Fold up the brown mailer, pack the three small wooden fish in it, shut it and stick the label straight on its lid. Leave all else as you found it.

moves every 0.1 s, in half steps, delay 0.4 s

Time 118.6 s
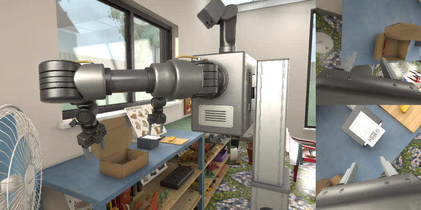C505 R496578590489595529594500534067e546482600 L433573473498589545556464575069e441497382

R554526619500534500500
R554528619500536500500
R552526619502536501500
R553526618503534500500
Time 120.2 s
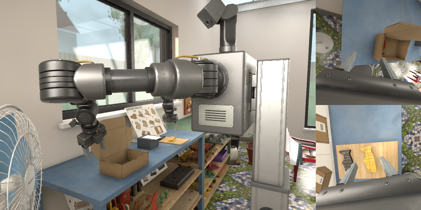C505 R526588659511595530594500465067e565496610 L433573472498589545556464575069e441497382

R500548500
R500526500
R500510500
R501502498500500500466
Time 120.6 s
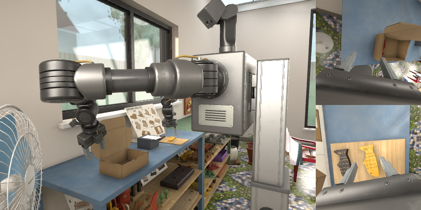C505 R524600660511595530594500466067e560505608 L432573473498589545556464575069e441497382

hold
hold
R502500501
hold
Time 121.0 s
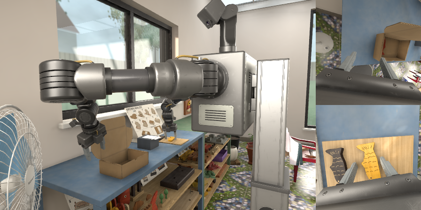C505 R524607660511595530594500466067e558510606 L433573473498589545556464575069e441497382

hold
R500490500
R500470500
R498436499500494500500
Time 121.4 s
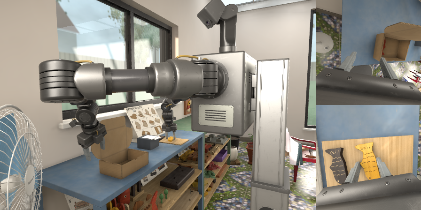C505 R524607660511595530594500466047e558510606 L433573473498589545556464575069e441497382

R498396496500482500500
R488384472500472500500
R474402434500464500500
R457436399498460499500
